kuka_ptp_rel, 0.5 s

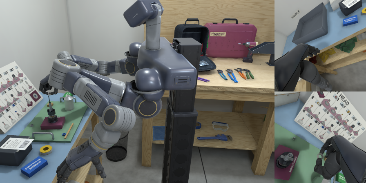R joints 44 75 -67 96 44 -92 49, 565 -232 159, -1 -4 -100, 98 -20 0, 6, tips 18 32 106, 18 61 108, 6 44 66, -10 42 59, -22 41 53. L joints -1 110 84 125 -79 -104 -122, 296 407 183, 0 0 -100, -100 0 0, 96, tips 15 12 123, 21 -106 124, 4 -106 125, -13 -107 122, -28 -104 102. Torso joints 560. Base. Camera 180 924 699, -8 -90 -42, -100 9 1

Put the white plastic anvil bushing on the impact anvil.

R: PTP_REL {A1 -11.00, A2 3.13, A3 -2.92, A4 1.62, A5 -1.21, A6 -5.81, A7 4.82}
R: GRIP(0.0)
R: SET_middle({middle_x 0.0, middle_y 0.6, middle_z -1.1})
L: PTP_REL {A1 -0.04, A2 0.05, A3 -0.11, A4 0.04, A5 -0.09, A6 -0.05, A7 0.00}
